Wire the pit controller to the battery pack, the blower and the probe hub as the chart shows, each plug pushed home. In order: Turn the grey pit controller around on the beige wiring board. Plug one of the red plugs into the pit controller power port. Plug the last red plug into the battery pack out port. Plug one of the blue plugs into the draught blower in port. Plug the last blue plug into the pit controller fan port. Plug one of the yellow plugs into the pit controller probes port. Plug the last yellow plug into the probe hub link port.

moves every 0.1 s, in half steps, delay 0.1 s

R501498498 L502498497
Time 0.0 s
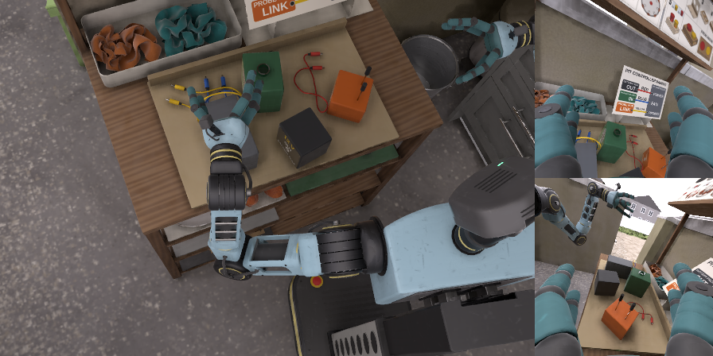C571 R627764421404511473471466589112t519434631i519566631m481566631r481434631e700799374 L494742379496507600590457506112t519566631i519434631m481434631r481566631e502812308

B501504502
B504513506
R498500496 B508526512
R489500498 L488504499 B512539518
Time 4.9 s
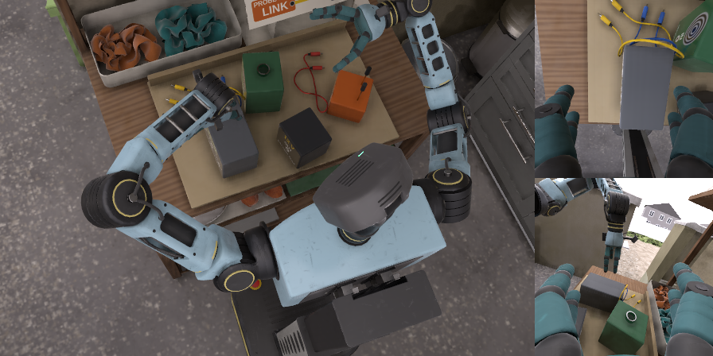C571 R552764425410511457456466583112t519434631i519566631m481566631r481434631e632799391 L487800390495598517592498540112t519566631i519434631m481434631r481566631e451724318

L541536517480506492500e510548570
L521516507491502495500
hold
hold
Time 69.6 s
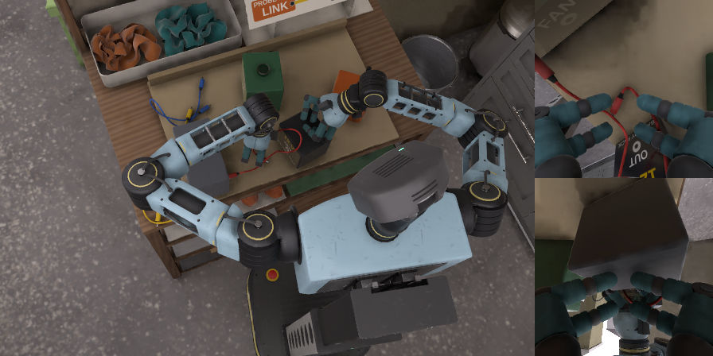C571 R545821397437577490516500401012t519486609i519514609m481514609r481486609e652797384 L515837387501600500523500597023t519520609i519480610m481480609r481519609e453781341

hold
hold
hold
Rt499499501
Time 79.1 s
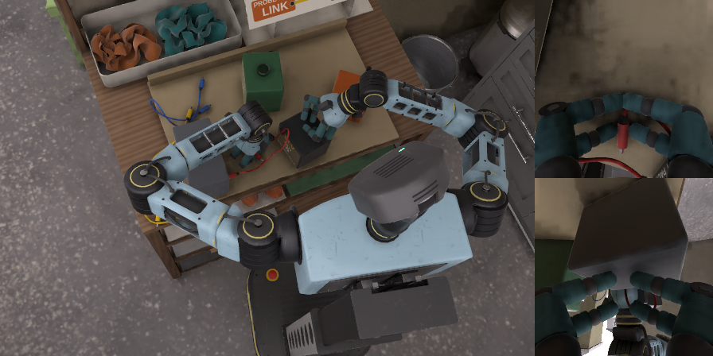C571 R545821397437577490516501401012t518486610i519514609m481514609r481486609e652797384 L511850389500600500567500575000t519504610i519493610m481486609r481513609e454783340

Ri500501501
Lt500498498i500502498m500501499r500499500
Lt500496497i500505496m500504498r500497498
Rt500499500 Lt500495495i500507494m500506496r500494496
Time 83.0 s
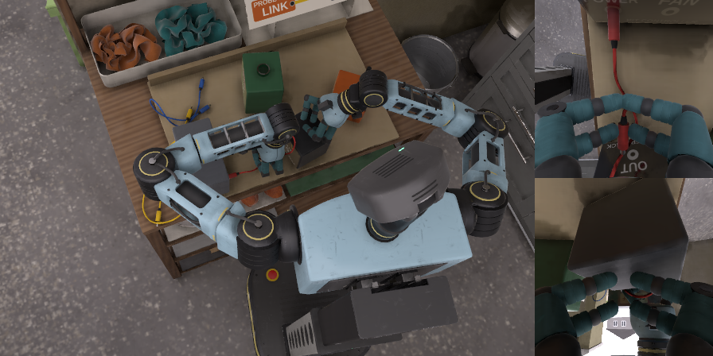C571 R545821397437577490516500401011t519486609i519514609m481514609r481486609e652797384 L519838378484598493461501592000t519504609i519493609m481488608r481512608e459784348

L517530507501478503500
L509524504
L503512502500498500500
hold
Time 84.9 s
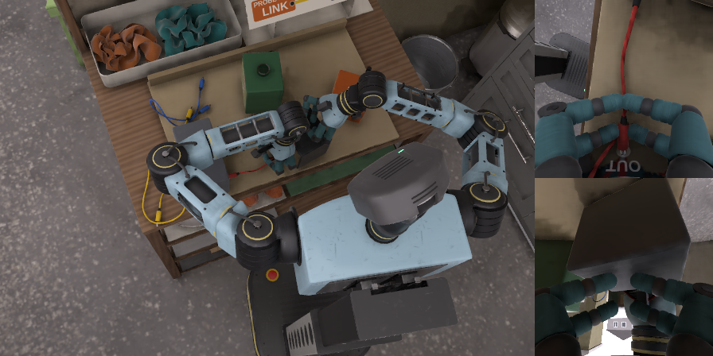C571 R545822397437577491516501401012t518486607i519514607m481514609r481486609e651797384 L525843381486599492446499584000t519504609i519493610m481488608r481511608e464787353

hold
hold
Ri500499501m500500501r500500501
Rt500500502i500501502m500502502r500498502
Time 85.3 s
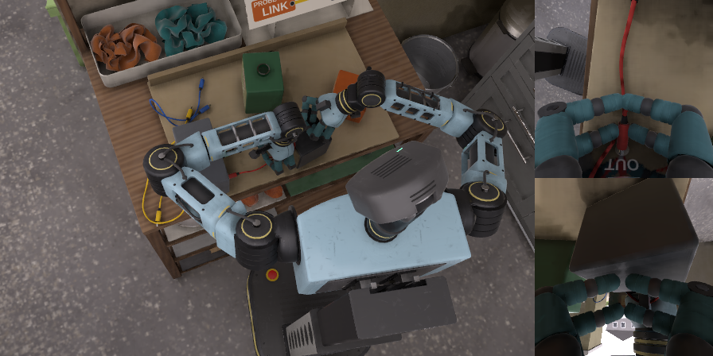C571 R544822398437578491516502401003t518489605i519509605m481507605r481493605e651797384 L525843382489599494446499584000t519504609i519493610m481488608r481511608e463787352

Rt500499502i500502502m500503502r500497502
R506520495t500499503i500503503m500504502r500496502 Lt500493495i500511492m500508495r500492495
Rt501498503 Lt500489491i500516486m500513490r500487490
Ri500504504 Lt500488489i500519483m500516487r500484487
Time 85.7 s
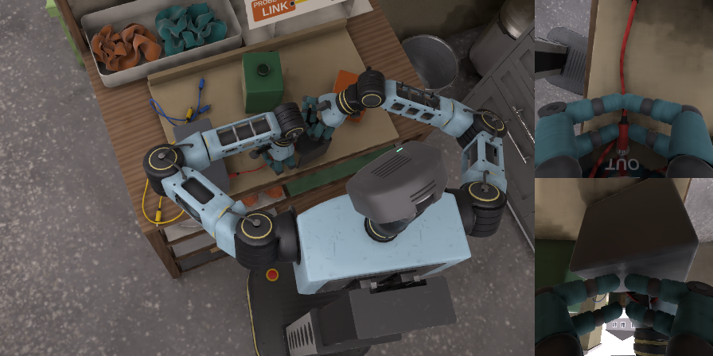C571 R544822398437577491516502401003t518489606i519508605m481510607r481490607e651797384 L525843381489599494446499584000t519503609i519493609m481488608r481511608e463787352

Rm500502501r500498501 Lt500488489
Rt500498503
Ri500504503 L508498503m500516487
L509498504
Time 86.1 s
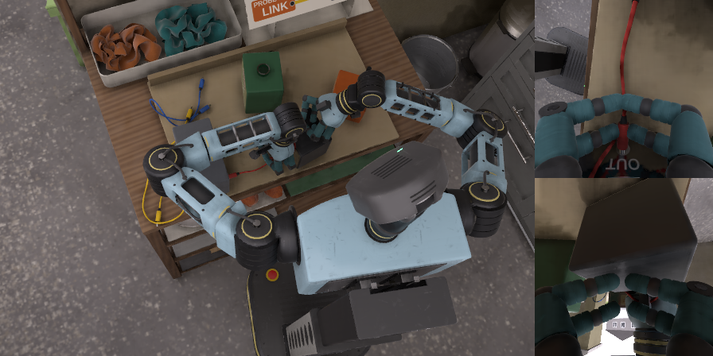C571 R544822398437577491516502401004t519489606i519509605m481512608r481488608e651797384 L525843381489599494446499584000t519503609i519494609m481488608r481510608e463787352

L513498506
L516498509
L520498509
L524496511m500516486
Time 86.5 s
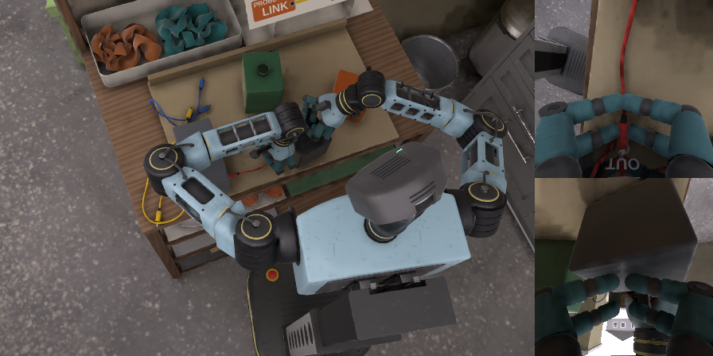C571 R544822398438578491516502401004t518489606i519509605m481513608r481488608e652797384 L525843382489599494446499584000t519503609i519494609m481489608r481510608e464788352

hold
hold
L514494507
hold
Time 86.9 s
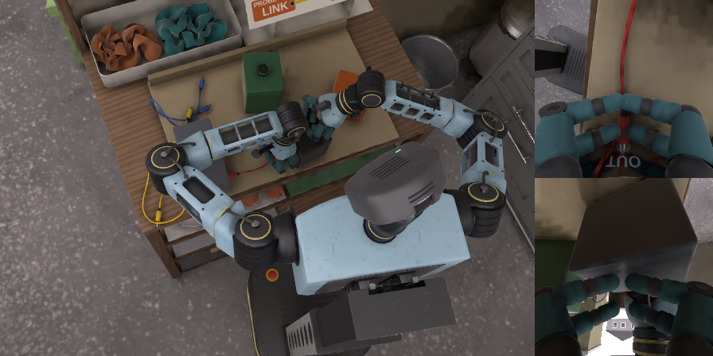C571 R544822398438578491516502401004t518489606i519509605m481513608r481488608e652797384 L526843382489599494446500584000t519503609i519494609m481489608r481510608e465788353

Ri500505504
L511494505500502500500t500489490i500517484m500514487r500487488
R505516496r500499501 L501492498503512495500t500490492i500515487m500512490r500489491
R505514496 L487488491505522489500t500492494i500514490m500510492r500491493
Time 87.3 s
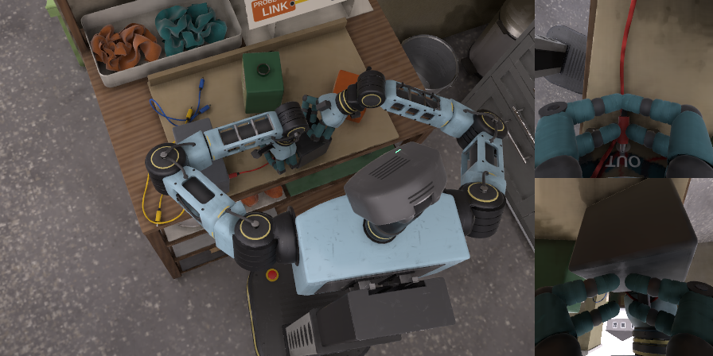C571 R544822398438578491516502401004t518489606i519509605m481513608r481488608e652797384 L526843382490599494447499585000t519503609i519494609m481489608r481510608e464788352

R504510498 L472488484509534484500i500512491m500509493r500492494
R504506498 L462490481507542483500t500493495i500512492m500508494r500493495
R503502499 L462494491503558488500i500511492m500507495r500493495
R503500499 L468496507502572494500r500494495
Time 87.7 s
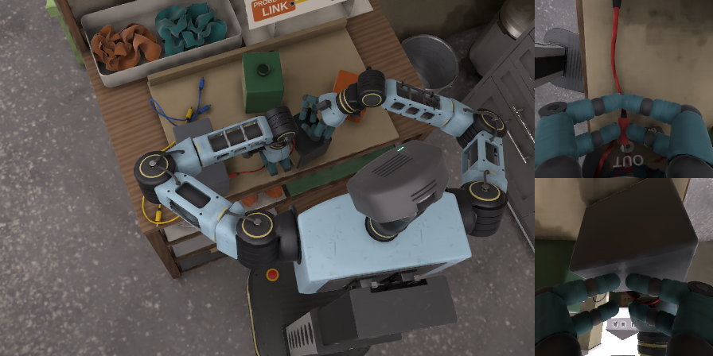C571 R544822398437577491516501401004t518489606i519509606m481513608r481487609e651797385 L523842381497600500461499592000t519503609i519493610m481489608r481510608e457786345

L472498520501582498500t500494495i500510492m500506495
L470500526500586500500i500510493r500494496
Rt500498502 L470500526500586500500r500494496
Ri500502502 L473502525502584501500m500506496e497482501
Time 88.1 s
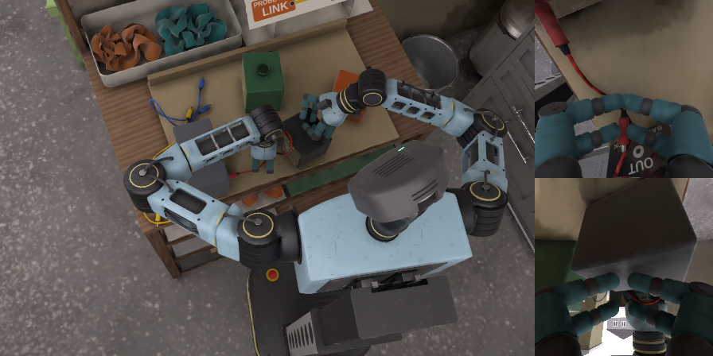C571 R545822398437577490516501401007t519488607i519511607m481513608r481487609e651797385 L517841383501600500506500600000t519503610i519493610m481489608r481511608e454783340

L478508521502576501500r500495496e497488501
L483516518502566501500m500505496
L489524509502548501500
L496530502502532501500
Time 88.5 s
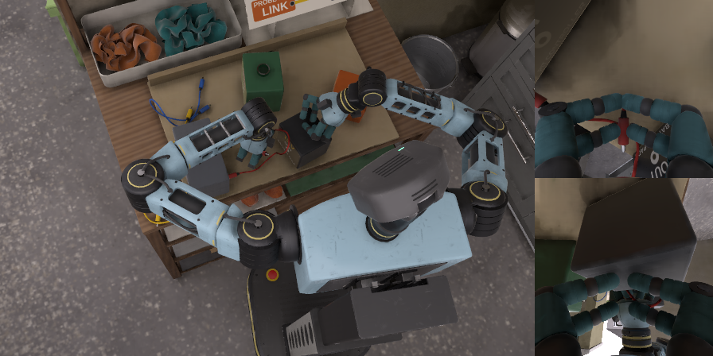C571 R545822398437577490516501401007t519488607i519511607m481513608r481487609e651798384 L513843387501600500550499587000t519503610i519493610m481489608r481511608e453781340

L498534499502522501500
L501532498500516500500i500509493
L501522498500510500500t500494496r500495497
hold
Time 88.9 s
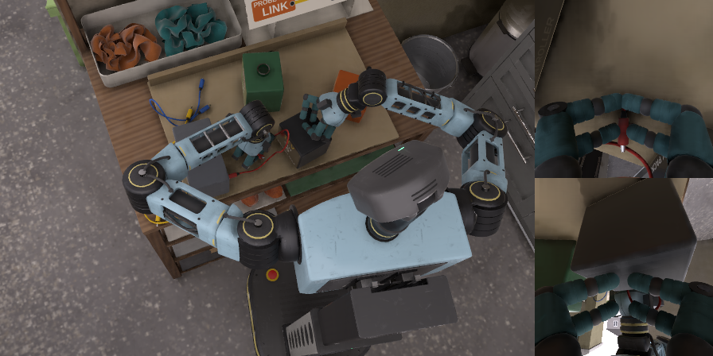C571 R545822398437577490516501401007t519488607i519511607m481513608r481487609e651798384 L512849388500600500565500576000t519503610i519493610m481489608r481511607e453783340

hold
hold
hold
Lt500498497i500506495m500503498r500497498
Lt500507499i500497498m500498500r500503500
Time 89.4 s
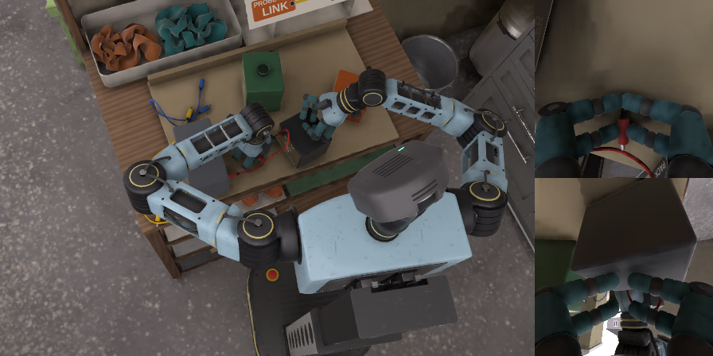C571 R545822398437577490516501401007t519488607i519511607m481513608r481487609e651798384 L512849388500600500565499576000t519504610i519493610m481489608r481511608e453783340

Lt500513499i500489499m500493501r500508501
Lt500513499i500487499m500492501r500509501
Lt500510500i500490500m500493501
Lr500504501
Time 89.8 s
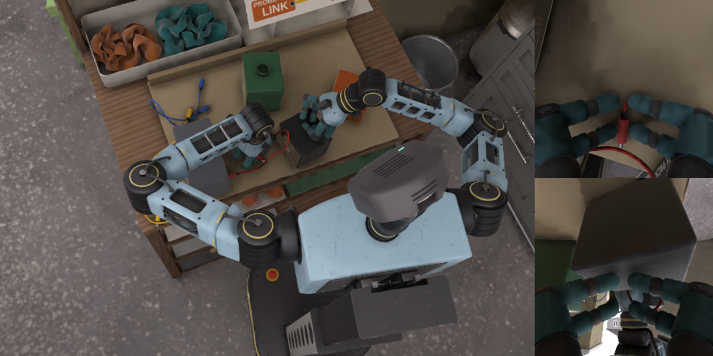C571 R545822398437577490516501401007t519488607i519511607m481513608r481487609e651798384 L512849388500600500565499576012t519514609i519486609m481484609r481516608e453783340

hold
Lt500501500
hold
hold
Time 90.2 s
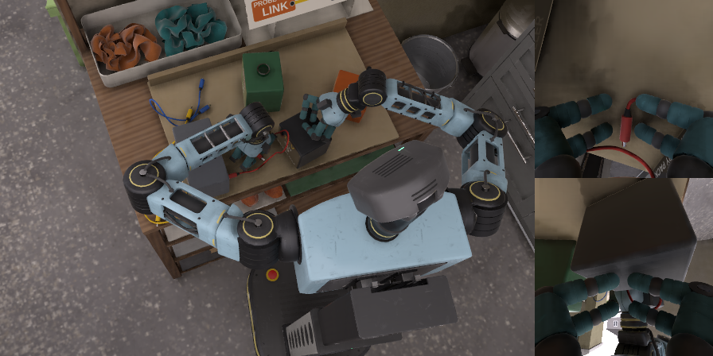C571 R545822398437577490516501401007t519488607i519511607m481513608r481487609e651798384 L512849388500600500565499576022t519519609i519481609m481480609r481520609e453783340

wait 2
L496498502
L491496506
L488492511
L485486511
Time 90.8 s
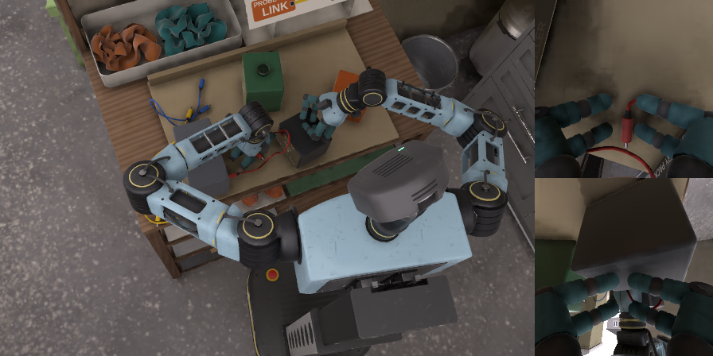C571 R545822398437577490516501401007t519488607i519511607m481513608r481487609e651798384 L511849389500600500565499576022t519519609i519481609m481480609r481520609e453783340

L490478508
L495470504
L500474500
hold
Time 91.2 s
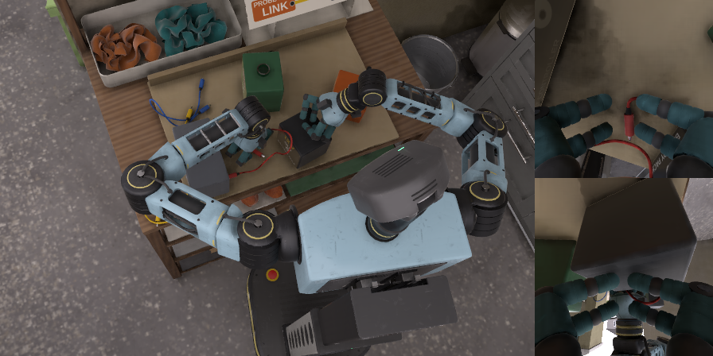C571 R545822398437577490516501401007t519488607i519511607m481513608r481487609e651798384 L510845390501600500565499576022t519519609i519481609m481480609r481520609e453782339

hold
hold
hold
hold
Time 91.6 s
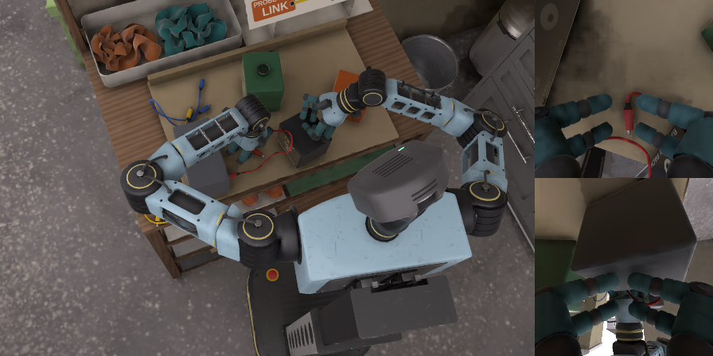C571 R545822398437577490516501401007t519488607i519511607m481513608r481487609e651798384 L510844390500600500565499576022t519519609i519481609m481480609r481520609e452781339

hold
hold
hold
hold
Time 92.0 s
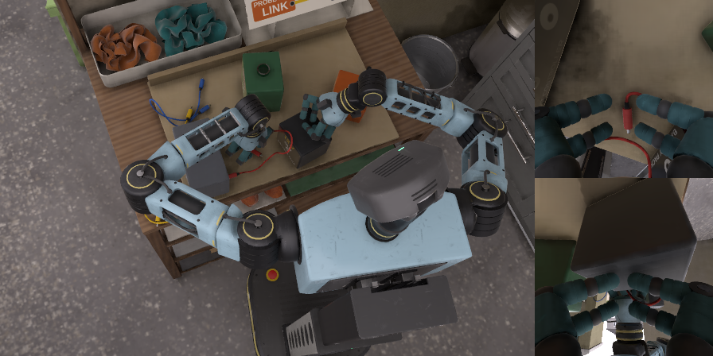C571 R545822398437577490516501401007t519488607i519511607m481513608r481487609e651798384 L510844390500600500565499576022t519519609i519481609m481480609r481520609e453781339

hold
hold
hold
hold
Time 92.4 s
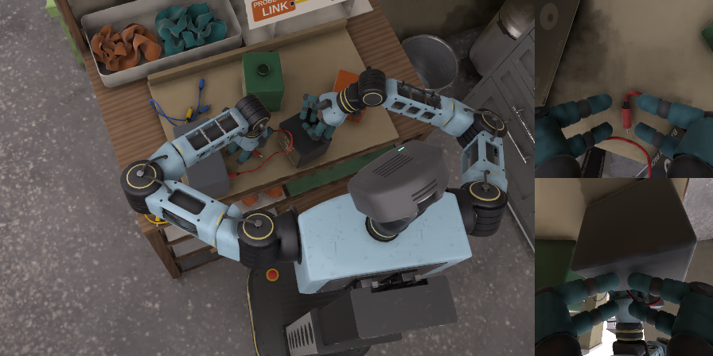C571 R545822398437577490516501401007t519488607i519511607m481513608r481487609e651798384 L510844390500600500565499576022t519519609i519481609m481480609r481520609e453781339

hold
hold
hold
hold
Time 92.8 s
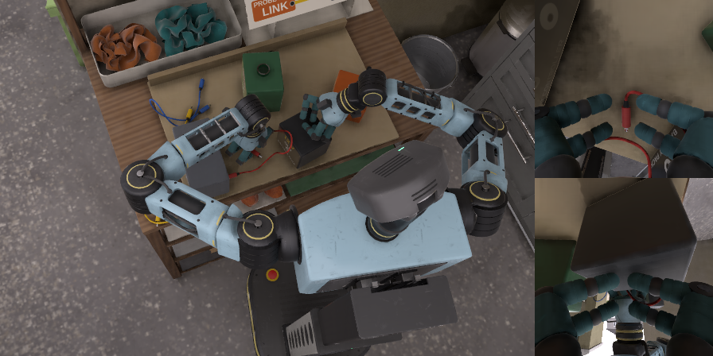C571 R545822398437577490516501401007t519488607i519511607m481513608r481487609e651798384 L510844390500600500565499576022t519519609i519481609m481480609r481520609e453781339

hold
hold
hold
hold
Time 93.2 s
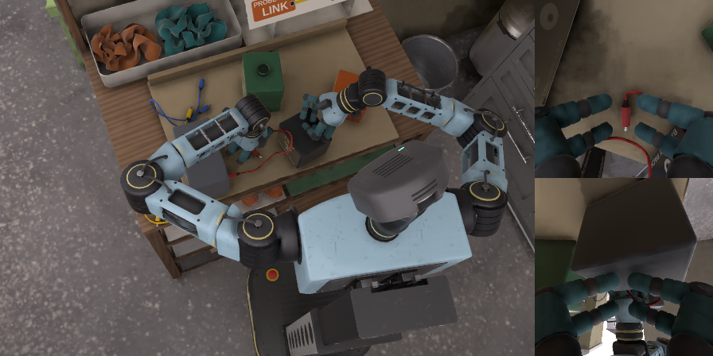C571 R545822398437577490516501401007t519488607i519511607m481513608r481487609e651798384 L510844390500600500565499576022t519519609i519481609m481480609r481520609e453781339

hold
hold
hold
hold
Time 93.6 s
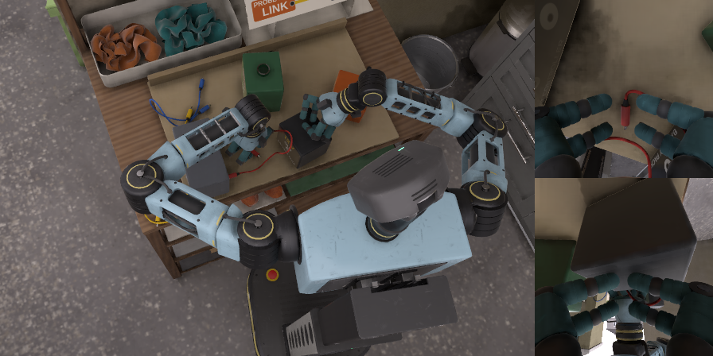C571 R545822398437577490516501401007t519488607i519511607m481513608r481487609e651798384 L510844390500600500565499576022t519519609i519481609m481480609r481520609e453781339

hold
hold
hold
hold
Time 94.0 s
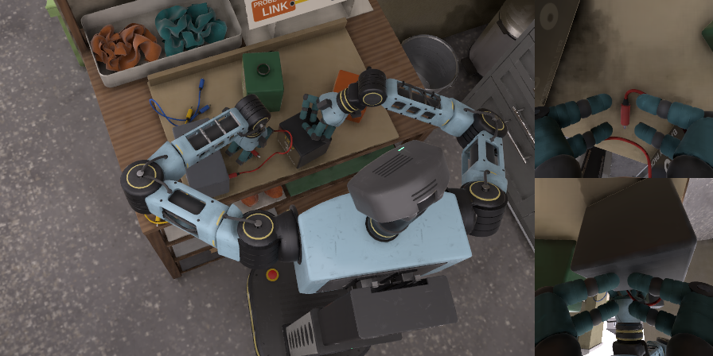C571 R545822398437577490516501401007t519488607i519511607m481513608r481487609e651798384 L510844390500600500565499576022t519519609i519481609m481480609r481520609e453781339

hold
hold
hold
hold
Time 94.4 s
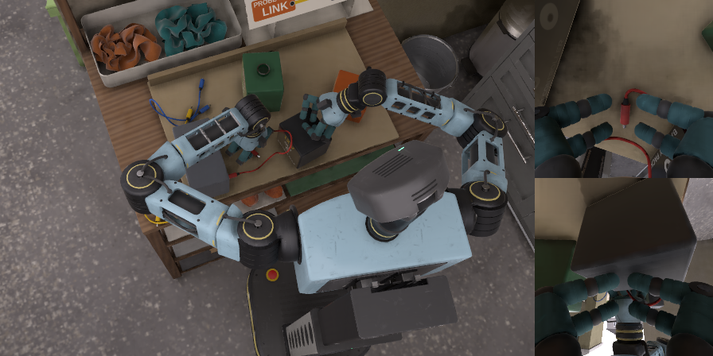C571 R545822398437577490516501401007t519488607i519511607m481513608r481487609e651798384 L510844390500600500565499576022t519519609i519481609m481480609r481520609e453781339

hold
hold
hold
hold
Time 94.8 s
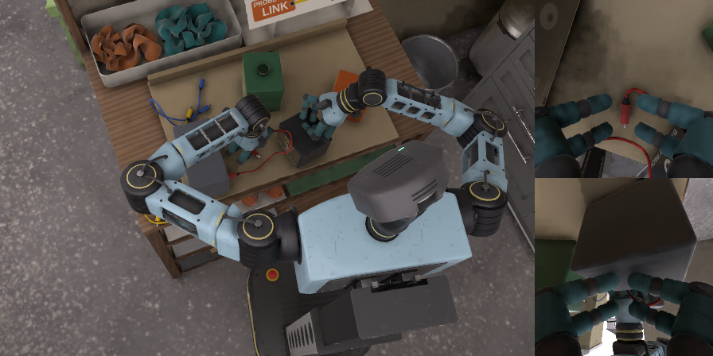C571 R545822398437577490516501401007t519488607i519511607m481513608r481487609e651798384 L510844390500600500565499576022t519519609i519481609m481480609r481520609e453781339

hold
hold
hold
L496482509500494500500
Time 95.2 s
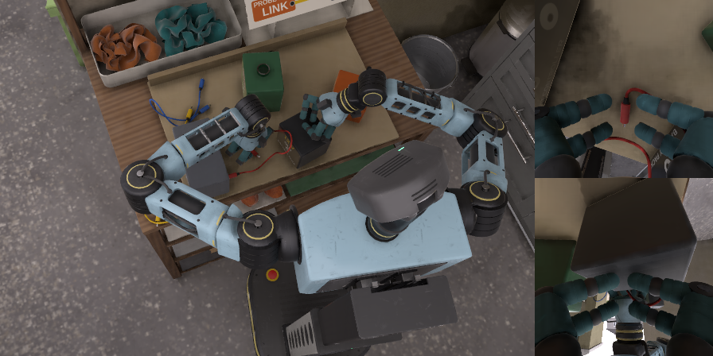C571 R545822398437577490516501401007t519488607i519511607m481513608r481487609e651798384 L510844390500600500565499576022t519519609i519481609m481480609r481520609e453781339

L493466517500486500500
L493468517
hold
L499494502
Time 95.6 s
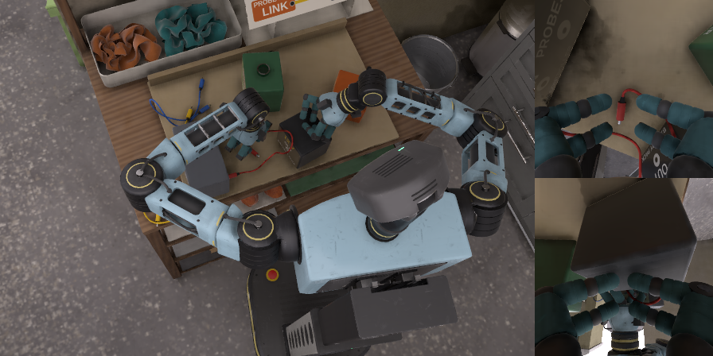C571 R545822398437577490516501401007t519488607i519511607m481513608r481487609e651798384 L509840392500600500561499579022t519519609i519481609m481480609r481520609e453780340

hold
L501498498
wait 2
L495516504499510502500
L490530508499520502500
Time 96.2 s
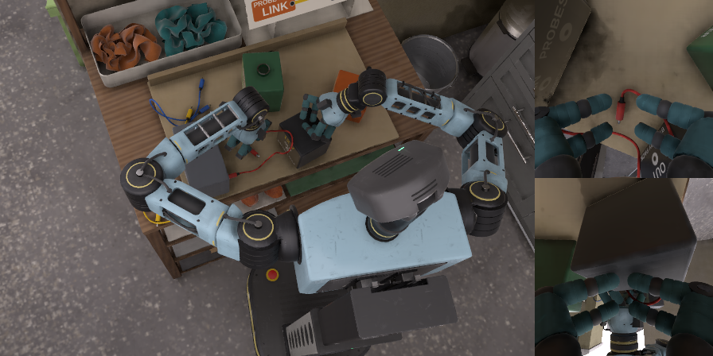C571 R545822398437577490516501401007t519488607i519511607m481513608r481487609e651798384 L508840393500600500561500579022t519519609i519481609m481480609r481520609e453780340

L488540507499522502500
L492538504500516500500
L497534498
L501532496
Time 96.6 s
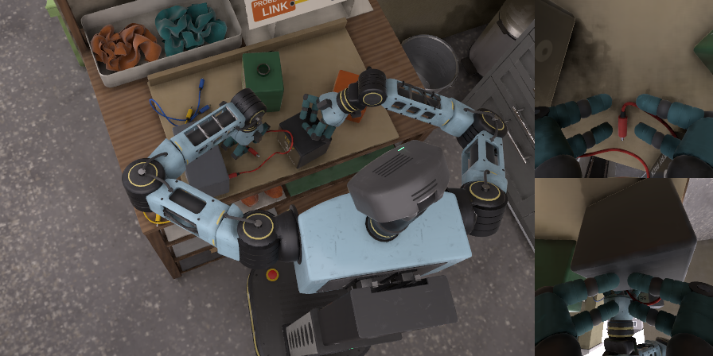C571 R545822398437577490516501401007t519488607i519511607m481513608r481487609e651798384 L507846394500600499569501572022t519519609i519481609m481480609r481520609e453781340

L503524495
L506518495
L506510495
hold
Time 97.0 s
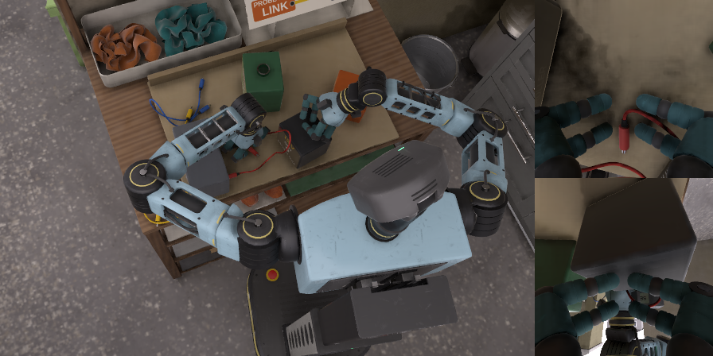C571 R545822398437577490516501401007t519488607i519511607m481513608r481487609e651798384 L507850393500600499570500572022t519519609i519481609m481480609r481520609e454783340

hold
L501502498
hold
hold
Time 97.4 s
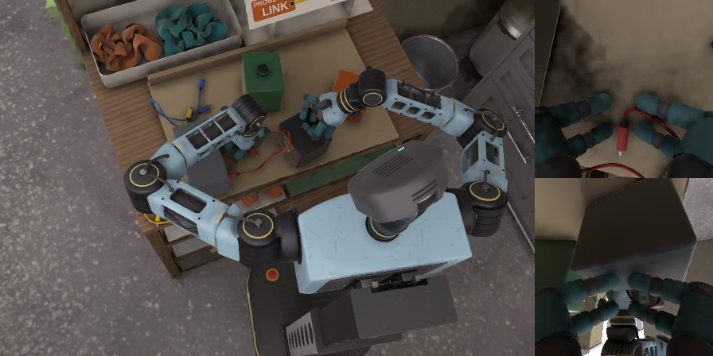C571 R545822398437577490516501401007t519488607i519511607m481513608r481487609e651798384 L508851393500600500569500572022t519519609i519481609m481480609r481519609e454783340

Lt500501501
L501504498i500499501m500500501
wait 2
Lt500496500i500504500m500505500r500495500
hold
Lt500495500i500505500
Lt500496501i500504501m500504501r500496501
Lt500496501i500504501m500504501r500496501
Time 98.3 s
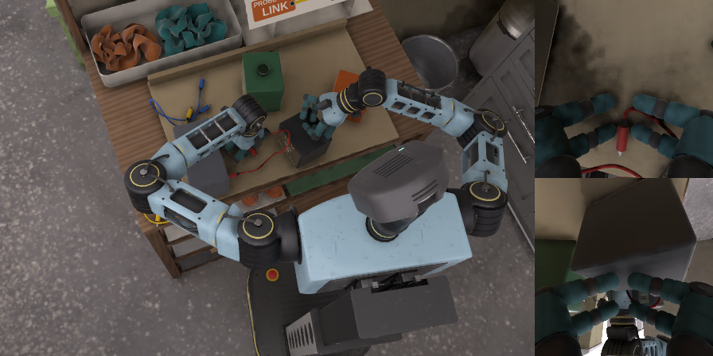C571 R545822398437577490516501401007t519488607i519511607m481513608r481487609e651798385 L508851393500600500570500572015t519515608i519484608m481485608r481515608e454783340

Lt500496501i500504501m500504501r500496501
Lt500495500i500505500m500500501r500500501
Lt500495500i500505500m500499500r500501500
Lt500495500i500505500
